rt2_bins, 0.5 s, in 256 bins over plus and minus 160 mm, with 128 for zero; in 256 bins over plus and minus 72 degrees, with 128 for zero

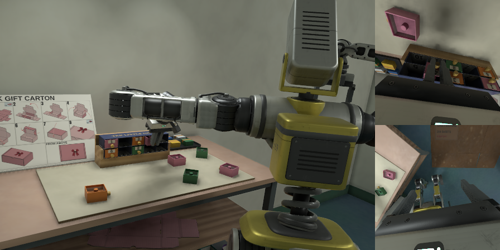R 352 -197 342, 0 0 -100, 0 -100 0, 110. L 389 473 108, 32 25 -91, -61 79 0, 12. Base. Camera -832 280 490, 97 5 -23, 7 -99 9

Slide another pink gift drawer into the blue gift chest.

0 128 128 128 128 128 128 0 141 138 128 128 128 128 255 128 128 128
